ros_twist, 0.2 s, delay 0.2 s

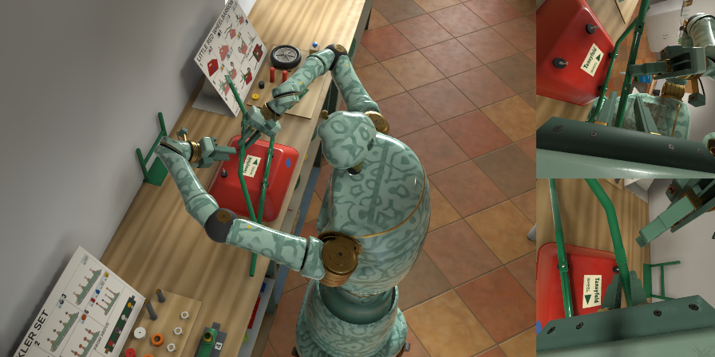R 472 -128 1066, 50 49 -71, 73 20 65, 15. L 499 -55 1087, -62 -58 -53, -55 -15 82, 30. Base. Camera 69 920 2391, 17 -57 -80, -96 -30 0

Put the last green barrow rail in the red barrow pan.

right_twist: {linear: {x: -0.001, y: 0.001, z: -0.001}, angular: {x: 0.01, y: 0.01, z: 0.01}}
right_gripper: {position: 0.000}
left_twist: {linear: {x: -0.002, y: 0.000, z: -0.001}, angular: {x: 0.00, y: 0.00, z: 0.00}}
left_gripper: {position: 0.030}
cmd_vel: {linear: {x: 0.000, y: 0.000}, angular: {z: 0.00}}
